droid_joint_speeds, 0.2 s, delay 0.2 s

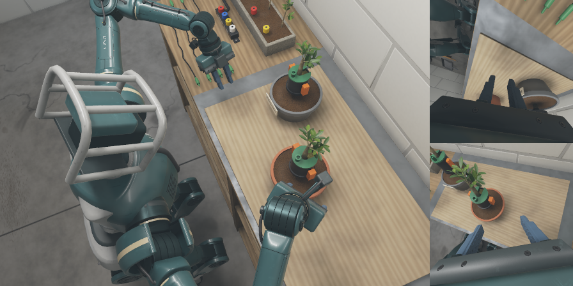R joints 141 70 -103 116 -69 82 19, 414 -254 1119, 47 28 -84, 51 -86 0, 80. L joints -32 116 40 117 126 -64 141, 404 236 975, 12 -40 -91, 97 25 2, 28. Torso joints 294. Base. Camera 189 -452 1922, 10 46 -88, 93 -36 -9

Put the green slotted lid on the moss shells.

done
